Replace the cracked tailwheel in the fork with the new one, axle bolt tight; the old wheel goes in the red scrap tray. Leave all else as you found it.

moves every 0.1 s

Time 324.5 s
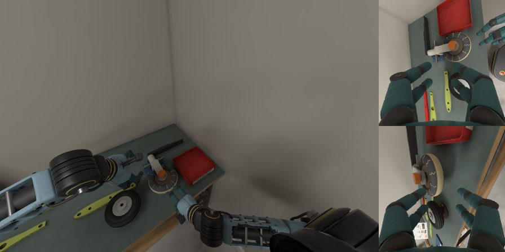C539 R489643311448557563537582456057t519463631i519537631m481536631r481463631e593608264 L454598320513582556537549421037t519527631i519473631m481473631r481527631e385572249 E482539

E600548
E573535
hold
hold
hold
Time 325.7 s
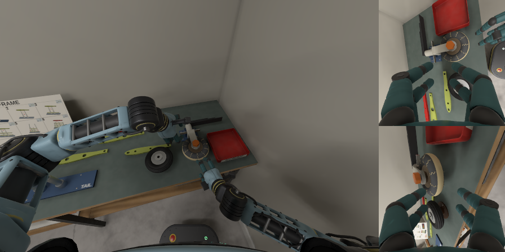C548 R515640312470557576521582447057t519463631i519537631m481536631r481463631e600605235 L487598333527586544505544410029t519524630i519478630m481478630r481522630e400569288 E500548

L530531517483510514500t500501500i500498500m500498500r500502500
L531532518483511514500t500503501
L531532517483511514500
L530532517483512514500
L530533517483511514500
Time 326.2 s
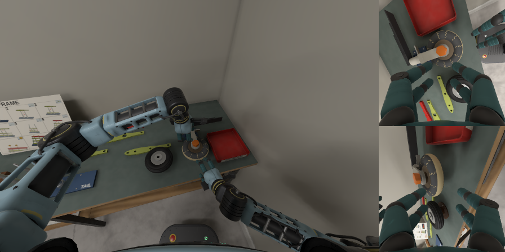C548 R515640312470557576521582447057t519463631i519537631m481536631r481463631e600605235 L499611340514597519485521403035t519526631i519475631m481475631r481525631e419569298 E500548

L529533517483511514500
L527534515484511513500
L520532511488508510500
L514529507493505506500
L507526503
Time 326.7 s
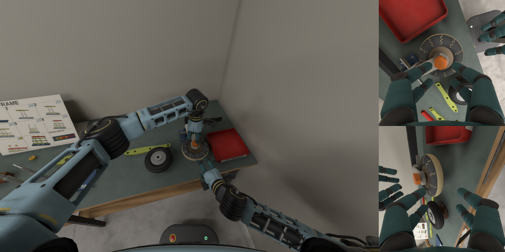C548 R515640312470557576521582447057t519463631i519537631m481536631r481463631e599605235 L507624344500600500473500404035t519526631i519475631m481475631r481525631e442568301 E500548

L502524501
L500517500
L500510499
hold
hold
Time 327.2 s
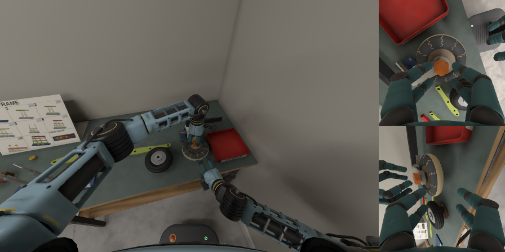C548 R515640312470557576521582447057t519463631i519537631m481536631r481463631e600605235 L508629345500600500472500404035t519526631i519475631m481475631r481525631e445570300 E500548

hold
hold
hold
hold
L498499500
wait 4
L499504499t500497500i500504500m500504500r500496500
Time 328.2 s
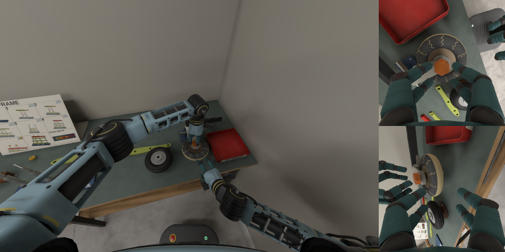C548 R515640312470557576521582447057t519463631i519537631m481536631r481463631e600605235 L507629345500600500472500404035t519526631i519475631m481475631r481525631e445570300 E500548

L500509499t500488497i500517496m500517496r500483496
L500514499t500495499i500507499m500507499r500493499
L500515499t500486495i500519493m500519493r500481493
L499516499t500505501i500493502m500493502r500507502
L499515499
